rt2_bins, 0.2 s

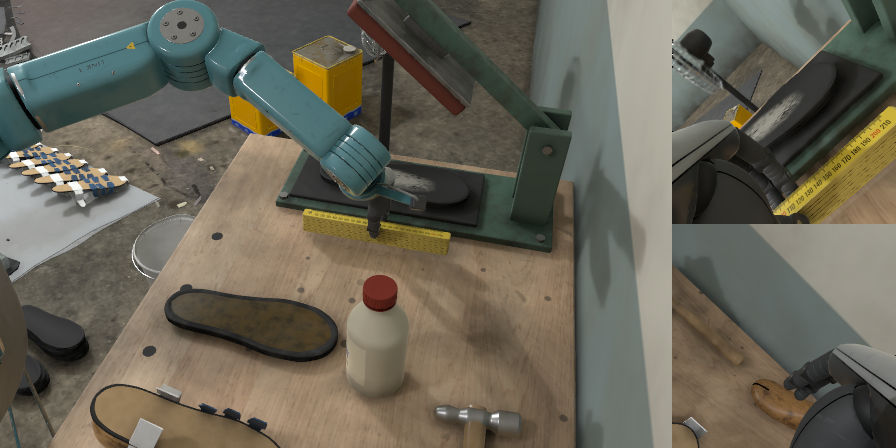R 539 -189 247, 0 0 -100, 100 0 0, 96, tips 15 -12 123, 21 106 124, 4 106 125. L 587 443 46, -1 0 -100, 2 -100 0, 12, tips 15 -34 124, 21 -60 125, 4 -61 125. Camera 725 -310 726, -19 72 -66, 97 26 0

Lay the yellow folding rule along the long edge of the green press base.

0 128 128 128 128 128 128 0 128 128 128 128 128 128 128 128 128 130 132 119 128 128 128 255 128 128 128 128 128 128 128 128 128
